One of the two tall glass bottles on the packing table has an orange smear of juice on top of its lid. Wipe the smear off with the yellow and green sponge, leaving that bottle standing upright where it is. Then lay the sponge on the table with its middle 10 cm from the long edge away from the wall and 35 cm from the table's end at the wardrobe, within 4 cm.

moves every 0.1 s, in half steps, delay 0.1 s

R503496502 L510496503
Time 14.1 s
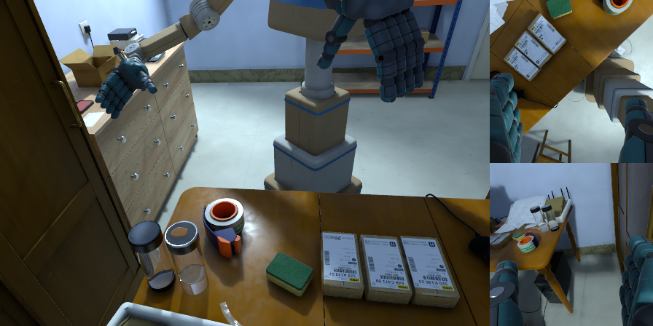C536 R386619522509527404404528498156t500404681i543593684m514593684r486593684l457593684e456569600 L553563408500600500441500580157t500597680i543407683m514407683r486407683l457407683e634481415

R503502502e495502491 L510500503e501512498
R502516501e495516491 L509514502e500520500
R503532500e495532491 L509532502e499530502
R503542500e494538488 L509542502e499534502
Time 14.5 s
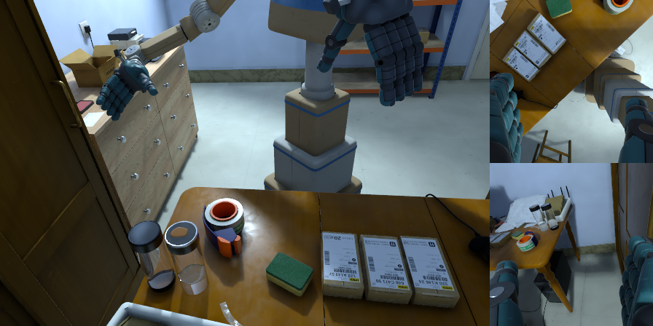C536 R386622522509527404404528498156t500404681i543593684m514593684r486593684l457593684e455571600 L553567408500600500441500580157t500597680i543407683m514407683r486407683l457407683e634482415

R502546501e491538485 L509544502e499536502
R503542502e493538489 L508540503e499540502
R503530502e498540499 L508532503e500546497
R503514502e498526499 L508514503e502538497
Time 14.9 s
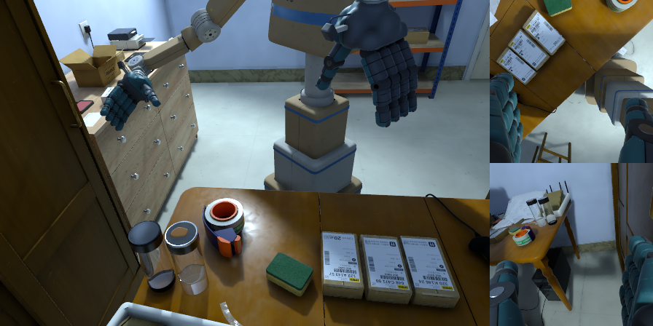C536 R386633522510527404404528498156t500404681i543593684m514593684r486593684l457593684e455581599 L553577408501600500441500580157t500597680i543407683m514407683r486407683l457407683e634490416

hold
R502494501
hold
hold
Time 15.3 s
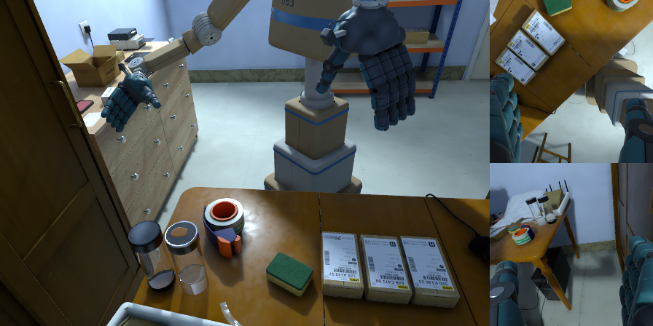C536 R386633522509527404404528498156t500404681i543593684m514593684r486593684l457593684e456585600 L553578409501600500441500580157t500597680i543407683m514407683r486407683l457407683e634495415

L509498502502498501500t500499500i500501500m500501500r500501500l500501500
L501504496506488505500t500494500i500506500m500506500r500506500l500506500
L490512487513476513500t500488500i500512500m500512500r500512500l500512500
L482520478521464519500t500488500i500512500m500512500r500512500l500512500
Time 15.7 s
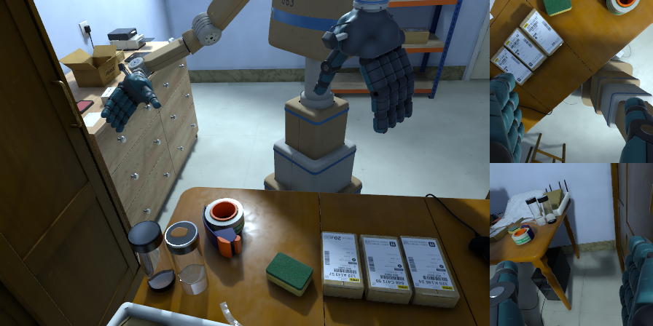C536 R386634522509527404404528498156t500404681i543593684m514593684r486593684l457593684e456584600 L551580408497600503436496576157t500593681i543410684m514410684r486410684l457410684e634496415

L475526470527454521500t500490500i500511500m500511500r500511500l500511500
L475530464530450524500t500490499i500511500m500511500r500511500l500511500
L477536461530448524500t500490500i500511500m500511500r500511500l500511500
L477536459528446525500t500490500i500511500m500511500r500511500l500511500
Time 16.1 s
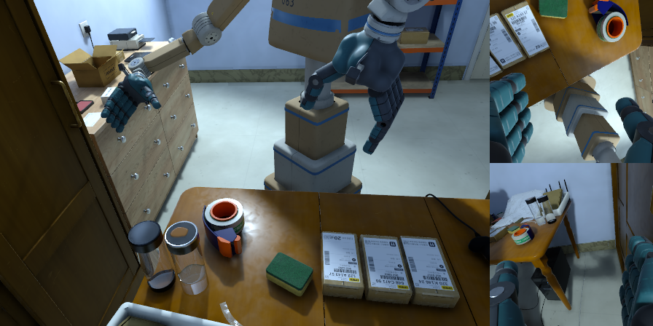C536 R386634522509527404404528498156t500404681i543593684m514593684r486593684l457593684e456585600 L545587400477595520416470546129t500580681i543425684m514425684r486425684l457425684e637508413

L477538459528444525500t500490500i500511500m500511500r500511500l500511500
L481538457528446522500t500490500i500511500m500511500r500511500l500511500
L481542457528446525500t500490500i500511500m500511500r500511500l500511500
L480544458528446525500t500490500i500504500m500504500r500504500l500504500
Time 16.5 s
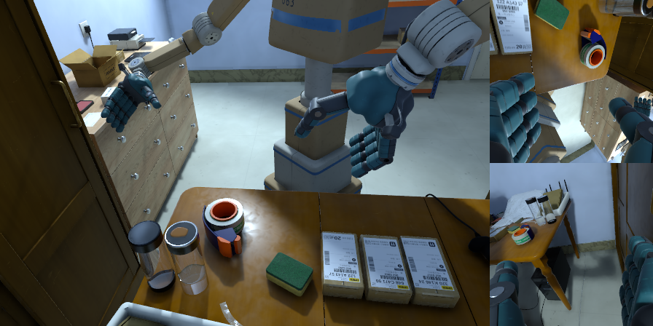C536 R386634522509527404404528498156t500404681i543593684m514593684r486593684l457593684e456585600 L539596390451583526414449499106t500570681i543439684m514439684r486439684l457439684e641524414

L480544458527446527500t500490500i500504500m500504500r500504500l500504500
L478542460527446527500t500495500
L480542461526446528500t500500499
L476540463525448530500t500497500
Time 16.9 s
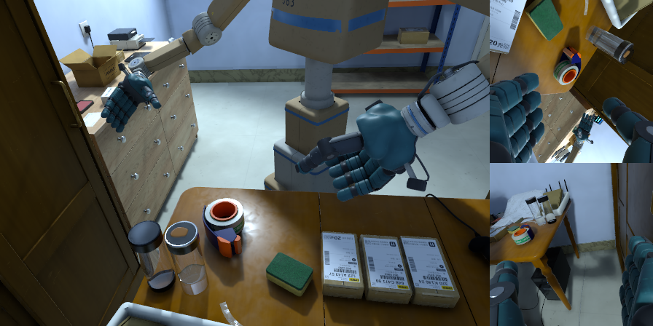C536 R386634522509527404404528498156t500404681i543593684m514593684r486593684l457593684e456585600 L534607380426565517436439454092t500561681i543443684m514443684r486443684l457443684e645543420

L475538464525448530500t500491500i500503500m500503500r500503500l500503500
L471534466525446530500t500499500i500501500m500501500r500501500l500501500
L469530468525446533500t500496500i500502500m500502500r500502500l500502500
L468524469524448534500t500501500i500499500m500499500r500499500l500499500
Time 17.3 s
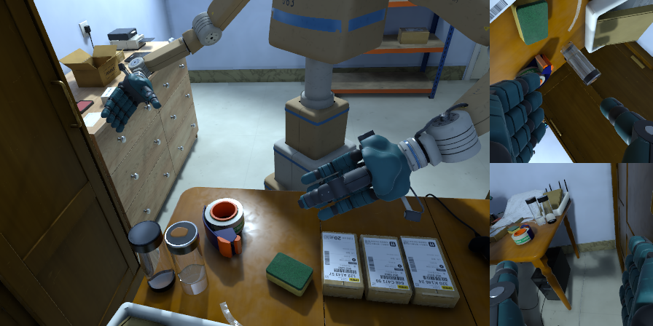C536 R386634522509527404404528498156t500404681i543593684m514593684r486593684l457593684e456585600 L527616371411544495475441423087t500558681i543445684m514445684r486445684l457445684e645562428

L468518469524448534500
L467510471524448534500
L468506472524448534500
L470500474524448534500
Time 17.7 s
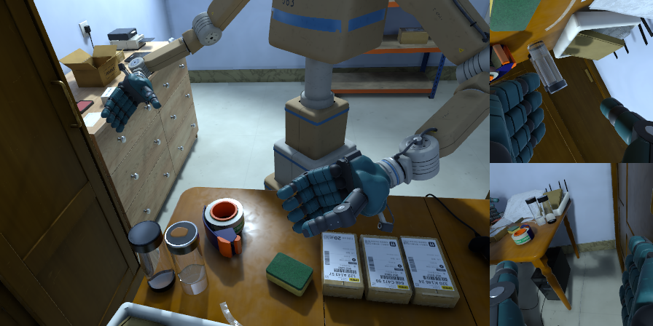C536 R386634522509527404404528498156t500404681i543593684m514593684r486593684l457593684e456585600 L520621363410524465523457412088t500558681i543445684m514445684r486445684l457445684e639581440

L473496476524448534500
L477496477525450536500
L479498478528450535500
L481500479528450535500
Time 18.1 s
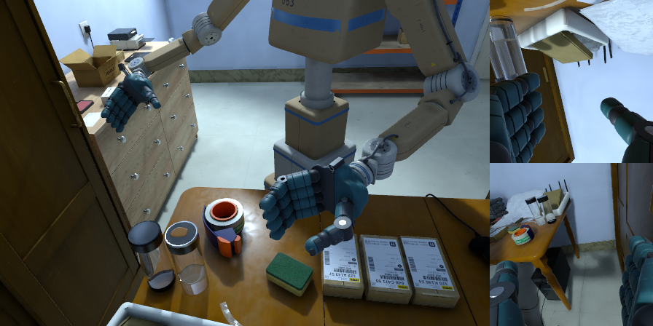C536 R386634522509527404404528498156t500404681i543593684m514593684r486593684l457593684e456585600 L514622357425513435563486424088t500558681i543444684m514444684r486444684l457444684e628595451

L482502483529450534500
L484506488531452532500
L483512492535452530500
L481520498538452530500
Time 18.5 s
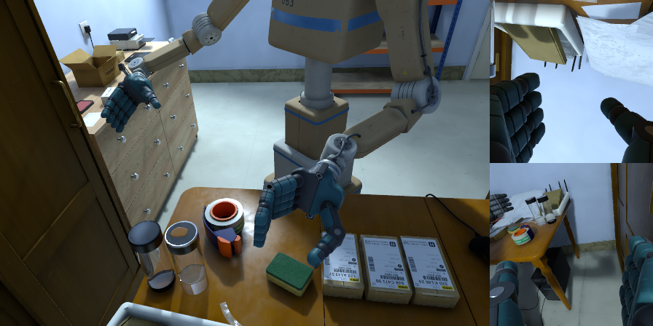C536 R386634522509527404404528498156t500404681i543593684m514593684r486593684l457593684e456585600 L510626353454517413588524458088t500558681i543444684m514444684r486444684l457444684e606607461

L479526504539454528500
L477536510540454524500
L475542516542454521500
L473548522543452519500
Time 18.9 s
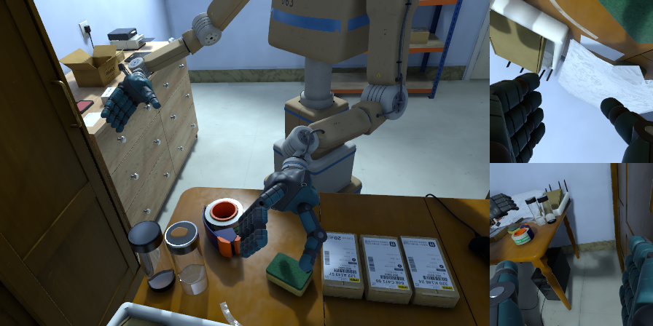C536 R386634522509527404404528498156t500404681i543593684m514593684r486593684l457593684e456585600 L506634354478535409589546496088t500558681i543444684m514444684r486444684l457444684e591609463

L474552526544452515500
L480550528545452508500
L488544528544450502500
L499532527540450498500
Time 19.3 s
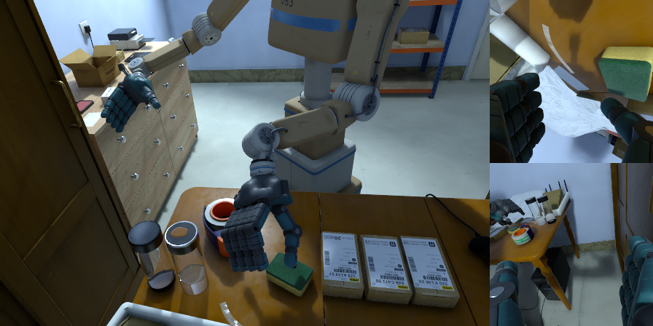C536 R386634523509527404404528498156t500404681i543593684m514593684r486593684l457593684e456585600 L502647361506563423577547544088t500558681i543444684m514444684r486444684l457444684e570605459

L510520526535452495500
L518506522529458492500
L519494518522464492500
L519490515516472492500
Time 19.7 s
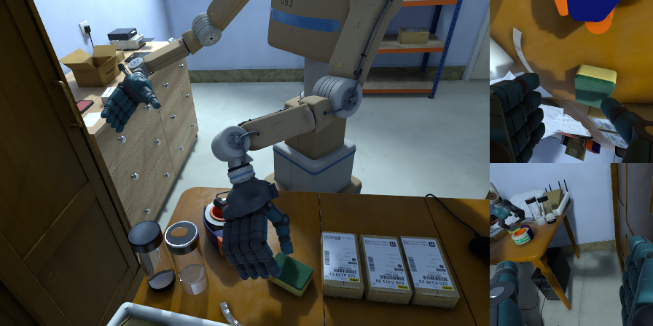C536 R386634522509527404404528498156t500404681i543593684m514593684r486593684l457593684e456585601 L504652367533578446557529577088t500558681i543444684m514444684r486444684l457444684e554595448

L514490511512482494500
L511492506507490498500
hold
L503498500
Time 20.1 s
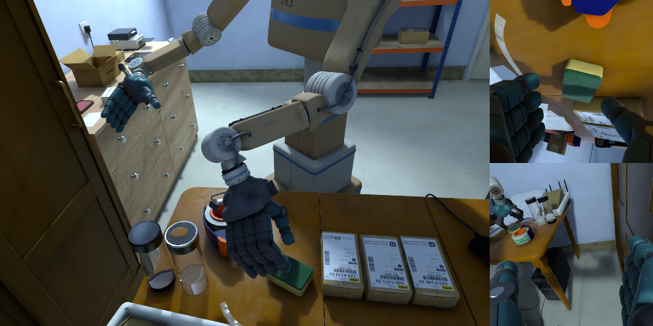C536 R386634523509527404404528498156t500404681i543593684m514593684r486593684l457593684e456585601 L506650369541580456548522585088t500558681i543444684m514444684r486444684l457444684e549590443

hold
L504498498
L519508495
L536520487498502499500
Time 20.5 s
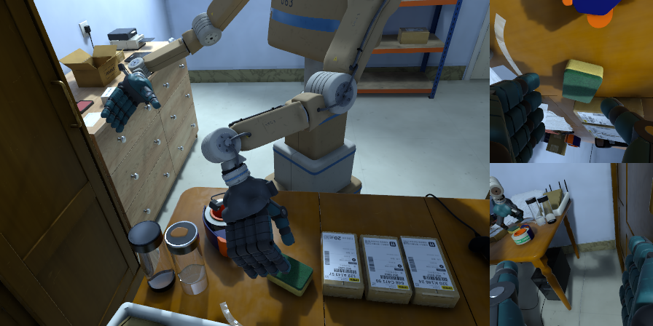C536 R386634523509527404404528498156t500404681i543593684m514593684r486593684l457593684e456585601 L507651369541580456548522585088t500558681i543444684m514444684r486444684l457444684e549590443

L540532486
L534536486
L525534492
L514526496
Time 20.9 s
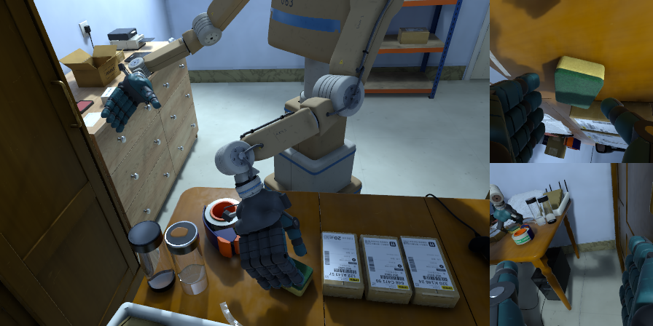C536 R386634523509527404404528498156t500404681i543593684m514593684r486593684l457593684e456585601 L514659365542579456549522585088t500558681i543444684m514444684r486444684l457444684e553592443

L506512499
hold
hold
Lt500495500i500505500m500505500r500505500l500505500
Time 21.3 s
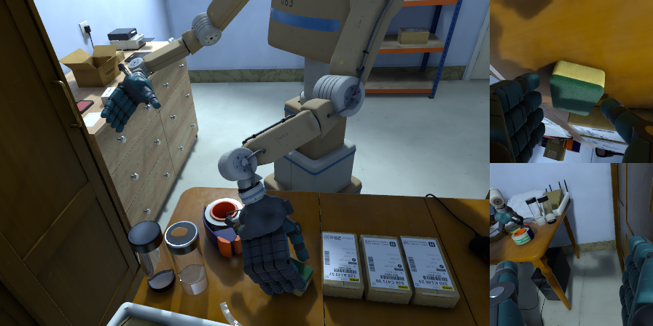C536 R386634522510527404404528498156t500404681i543593684m514593684r486593684l457593684e456585600 L515661365542579455549522585088t500558681i543444684m514444684r486444684l457444684e553592443

Lt500490500i500511500m500511500r500511500l500511500
Lt500489500i500511500m500511500r500511500l500511500
Lt500489500i500512500m500512500r500512500l500512500
Lt500488500i500512500m500512500r500512500l500512500
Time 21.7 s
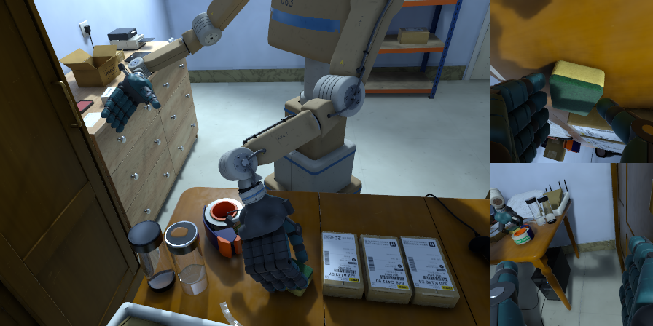C536 R386634523509527404404528498156t500404681i543593684m514593684r486593684l457593684e456585600 L515661365542579455549522585071t500551681i543454684m514454684r486454684l457454684e554592443

Lt500488500i500513500m500513500r500513500l500513500
Lt500488499i500506499m500506499r500506499l500506499
Lt500494499i500505499m500505499r500505499l500505499
Lt500494500
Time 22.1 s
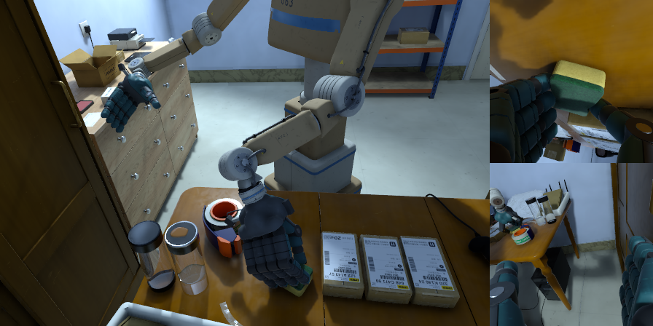C536 R386634523509527404404528498156t500404681i543593684m514593684r486593684l457593684e456585600 L515661365541579455549522585049t500540681i543465684m514465684r486465684l457465684e554592443

Lt500497499i500502500m500502500r500502500l500502500
Lt500496499i500502500m500502500r500502500l500502500
Lt500496499i500502500m500502500r500502500l500502500
hold
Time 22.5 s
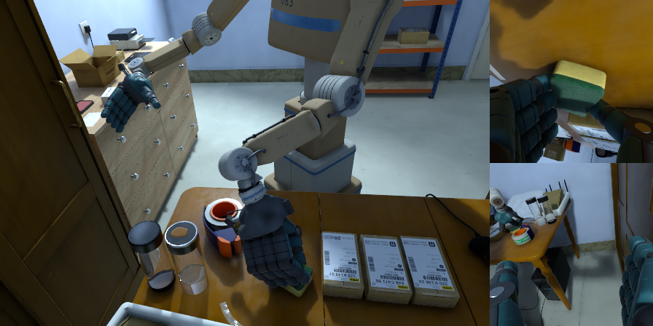C536 R386634522509527404404528498156t500404681i543593684m514593684r486593684l457593684e456585600 L515661365541579455549522585046t500538680i543467684m514467684r486467684l457467684e554592443

hold
Li500502500m500502500r500502500l500502500
hold
L506496499
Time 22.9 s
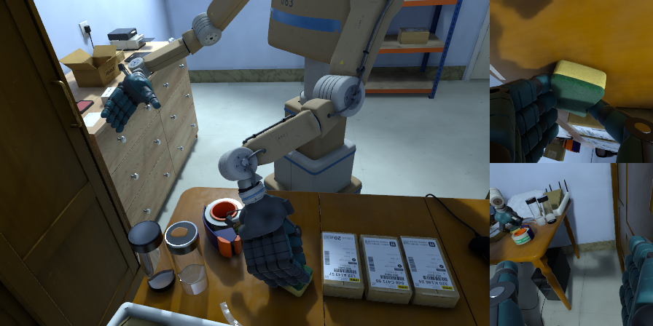C536 R386634522509527404404528498156t500404681i543593684m514593684r486593684l457593684e456585600 L515661365541579455549522585045t500538680i543467684m514467684r486468684l457468684e554592443

L507496501t500496499
hold
hold
hold
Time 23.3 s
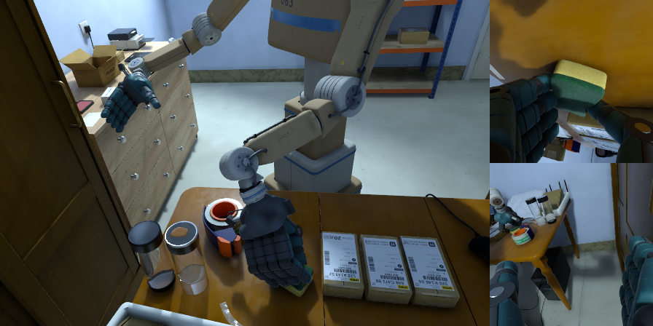C536 R386634522509527404404528498156t500404681i543593684m514593684r486593684l457593684e456585600 L515661365541579455549522585044t500537680i543468684m514468684r486468684l457468684e554593443

L502472501
L502444501
L497420500500506500500
L493408499500512500500
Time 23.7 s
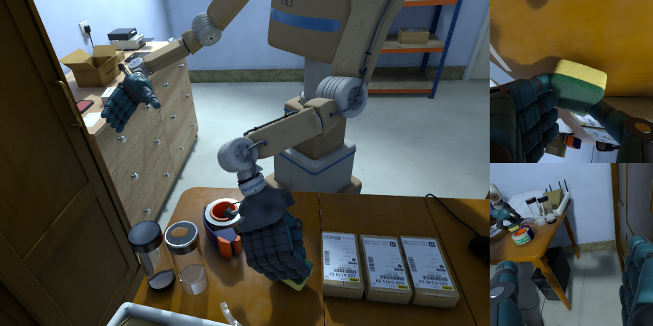C536 R386634522510527404404528498156t500404681i543593684m514593684r486593684l457593684e456585600 L515653365541579455549522584044t500537680i543468684m514468684r486468684l457468684e555593443

L483402499500522500500
L476402498500530500500
L473408499500534497500
L474416497500534497500
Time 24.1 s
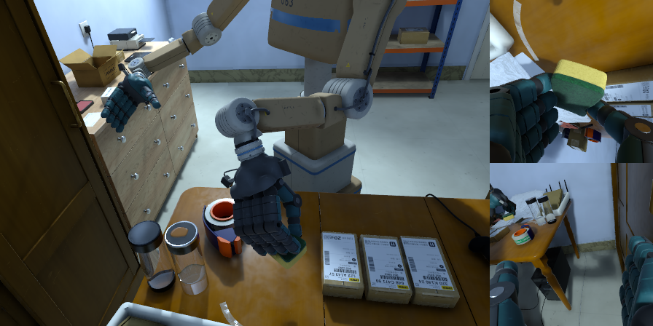C536 R386634523510527404404528498156t500404681i543593684m514593684r486593684l457593684e456585600 L509632365531580448564523573044t500537680i543468684m514468684r486468684l457468684e559594443

L471422498498534499500
L467426497498536499500
L461434497500536500500
L455440495500536500500
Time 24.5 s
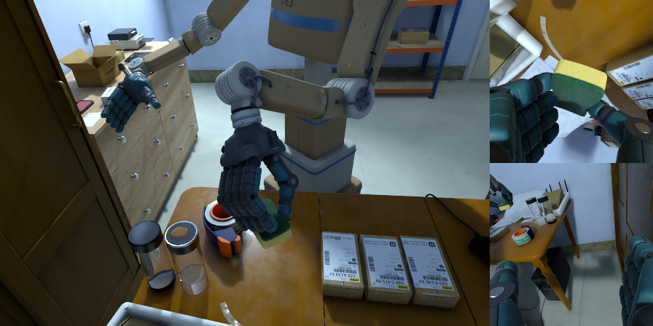C536 R386634522510527404404528498156t500404681i543593684m514593684r486593684l457593684e456585600 L501616365516579441582522552044t500537680i543468684m514468684r486468684l457468684e559593441

L447448496500536500500
L438458497500534500500
L428470494499534502500
L421482493499536502500
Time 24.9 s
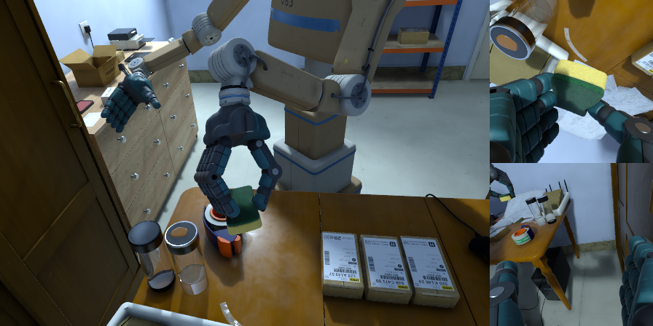C536 R386634522509527404404528498156t500404681i543593684m514593684r486593684l457593684e456585600 L485606363498580439594522525044t500537680i543468684m514468684r486468684l457468684e554589437

L415488494499534502500
L415494494499530502500
L425506494499522502500
L438518497500514503500
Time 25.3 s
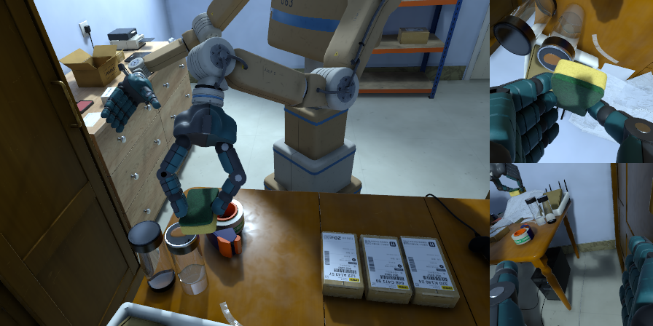C536 R386634522509527404404528498156t500404681i543593684m514593684r486593684l457593684e456585601 L468605362486579441598521505044t500537680i543468684m514468684r486468684l457468684e547584437

L457524499
L476522498
L493512499
L502502501
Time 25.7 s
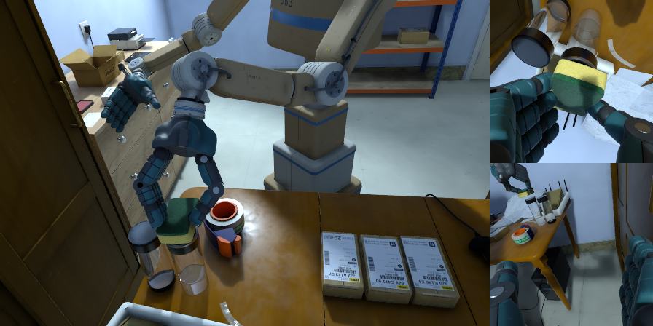C536 R386634523509527404404528498156t500404681i543593684m514593684r486593684l457593684e456585601 L459610361483580442598522501044t500537680i543468684m514468684r486468684l457468684e541581438

hold
hold
L503500500
L500510500
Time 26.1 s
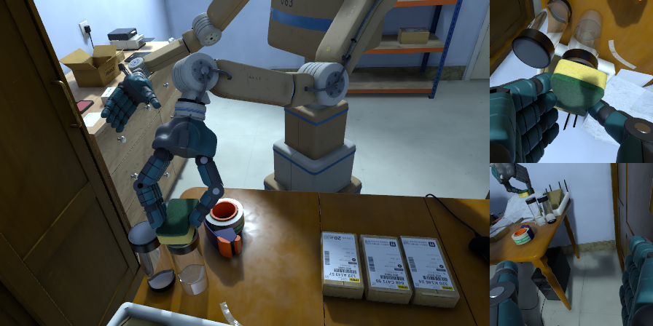C536 R386634523509527404404528498156t500404681i543593684m514593684r486593684l457593684e456585601 L459611362482579442597522501044t500537680i543468684m514468684r486468684l457468684e541581438

L500520500498502499500
L502524501
L503522500499502502500
L503512500500510503500
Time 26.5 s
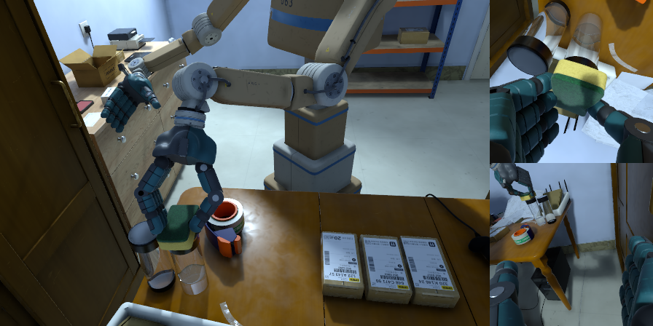C536 R386634522509527404404528498156t500404681i543593684m514593684r486593684l457593684e456585601 L458615362482579441598522500044t500537680i543468684m514468684r486468684l457468684e541582439

L506506499500520500500
L506502499500528500500
L504500498501530498500i500502499m500502499r500502499l500502499
L504500498501530498500
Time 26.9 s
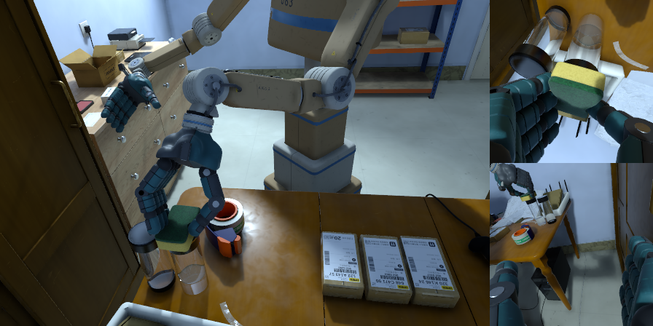C536 R386634523510527404404528498156t500404681i543593684m514593684r486593684l457593684e456585601 L458616362472579445596523484044t500537680i543468684m514468684r486468684l457468684e545584438

L506500499500524500500
L506500499500504500500
L504500501500482500500
L503500502500470500500
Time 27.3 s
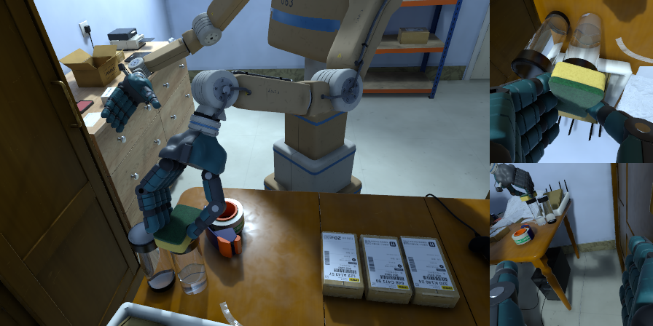C536 R386634522509527404404528498156t500404681i543593684m514593684r486593684l457593684e456585601 L458616361469579447595523478043t500537680i543468683m514468683r486468683l457468683e548585437

L504500501500466500500
L504498501500464500500
L504500501500462500500i500501500r500501500l500501500
L504498501500462500500m500501500
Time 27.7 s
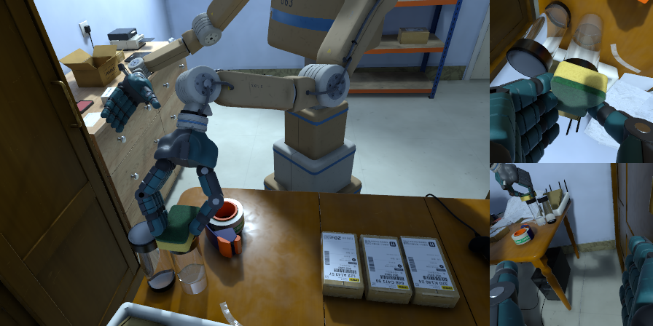C536 R386634522509527404404528498156t500404681i543593684m514593684r486593684l457593684e456585601 L458616362482579441597523501043t500537680i543469683m514469683r486469683l457469683e542583439

L504498501501466498500
L503498502501468498500
L504498501500474500500
L504498501500496500500
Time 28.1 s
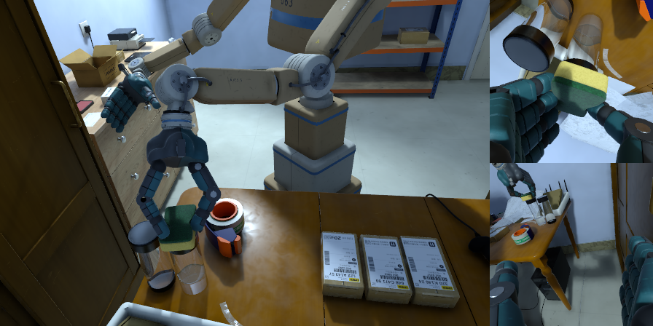C536 R386634523509527404404528498156t500404681i543593684m514593684r486593684l457593684e456585601 L458616362499579439593522528043t500537680i543468683m514468683r486468683l457468683e532575441

L506498499500516500500
L507498498500526500500
L506498499500530500500
L506498499500530500500
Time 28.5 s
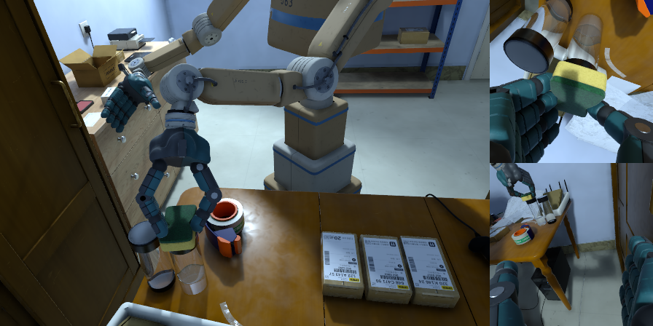C536 R386634523510527404404528498156t500404681i543593684m514593684r486593684l457593684e456585601 L458616362491579440596522515043t500537680i543468683m514468683r486468683l457468683e536578441

L504496498500526500500
L503482500500516500500
L506466502
L517454511499506502500
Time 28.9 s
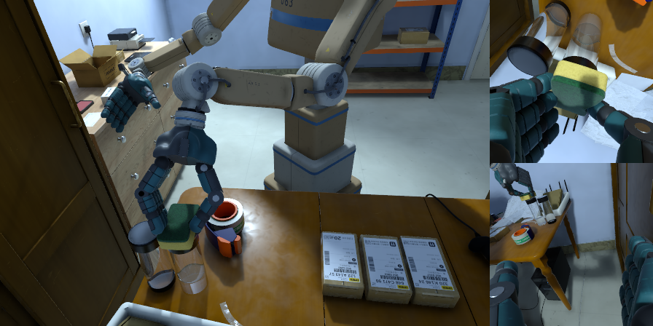C536 R386634522510527404404528498156t500404681i543593684m514593684r486593684l457593684e456585601 L458614362482580442598522501043t500537680i543468683m514468683r486468683l457468683e541582439

L531448525499510502500
L553470542500516500500
L566492555500520497500
L567508554500518497500
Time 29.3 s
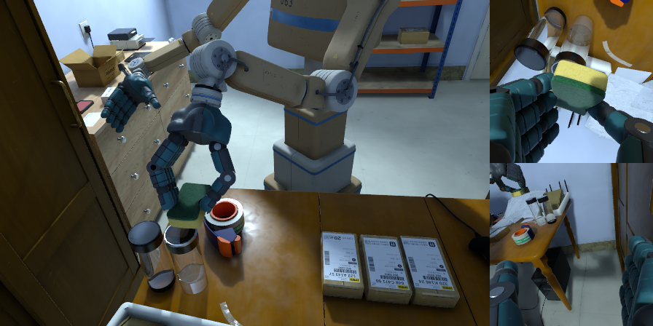C536 R386634523510526404404528498156t500404681i543593684m514593684r486593684l457593684e456585601 L468606371475579444597522489043t500537680i543468683m514468683r486468683l457468683e552590441

L555508546500514500500
L544508538501510498500
L533504529501508498500
L519502515
